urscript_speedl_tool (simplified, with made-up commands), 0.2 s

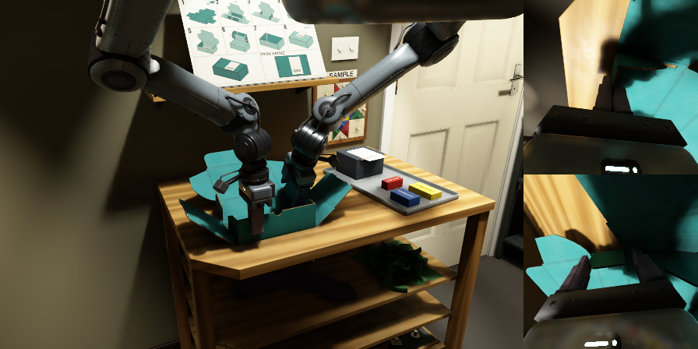R 73 458 1022, -19 85 48, 32 52 -79, 75. L -27 469 832, 1 100 -1, -38 1 92, 7. Base. Camera 1308, -1 37 93, 100 3 0

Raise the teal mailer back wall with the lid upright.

right: speedl(in_tool([-0.001, 0.013, -0.042, -0.64, 0.00, -0.01]), a=5)
right: rq_move(53)
left: speedl(in_tool([0.000, 0.000, 0.000, 0.00, 0.00, 0.00]), a=5)
left: rq_move(255)
set_base([0.000, 0.000, 0.00])
